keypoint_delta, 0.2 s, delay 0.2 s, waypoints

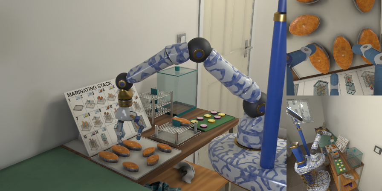R -78 620 1346, 2 100 0, -100 2 -5, 78, tips 0 -48 147, 41 23 147, -40 24 146. Base. Camera 704, 0 30 95, 100 1 0

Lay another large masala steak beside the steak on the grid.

R430522455502501481495500518t500500500i500500500m500500500 B500500500
